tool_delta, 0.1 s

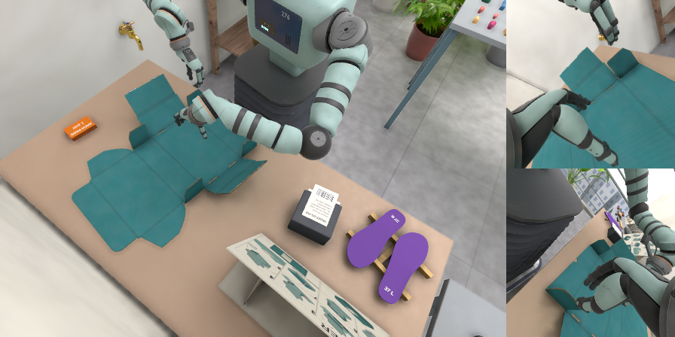R -159 713 774, -11 99 -1, 71 7 -70, 23, tips 13 21 105, 17 56 106, 4 58 105. L -149 748 589, 1 100 0, 83 -1 -56, 81, tips 13 10 103, 18 -89 104, 3 -89 105. Base. Camera 1645, 5 86 51, 100 -6 0

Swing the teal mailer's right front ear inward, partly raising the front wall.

R509503537500500500494t500504499i500496499m500498500 L503480548501499500500t500500500i500500500m500500500 B500500500
